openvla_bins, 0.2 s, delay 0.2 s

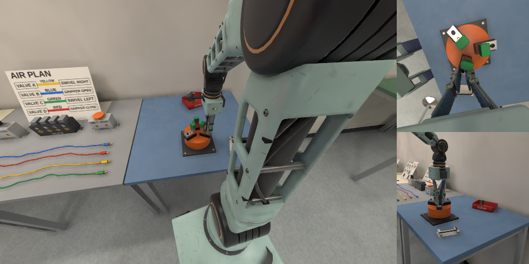R 49 -15 619, 0 68 74, -19 -72 66, 14. Base. Camera 1390, 0 -68 -74

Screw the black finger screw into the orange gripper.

128 128 128 128 167 171 0 128 128 128
